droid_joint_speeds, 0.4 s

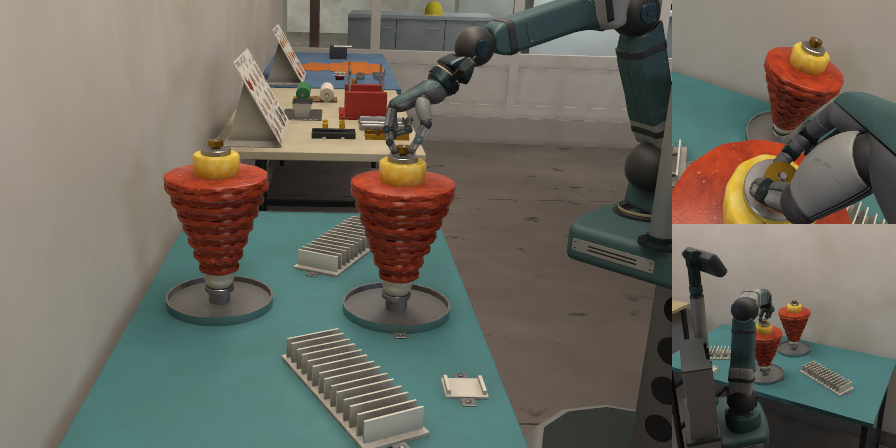R joints -65 11 95 30 36, 283 558 335, -24 33 -91, 80 60 1, 7, tips 24 33 123, 16 66 125, 7 44 63. Torso joints 474. Base. Camera -694 1650 665, 69 -65 -31, -68 -73 2

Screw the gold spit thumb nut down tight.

[0.00, -0.02, 0.04, -0.05, 0.10, 1.00, -0.024, -0.006, 0.005, -0.001, 0.000, 0.001, 0.000, 0.000, 0.000, 0.000, 0.000, 0.000, 0.000]
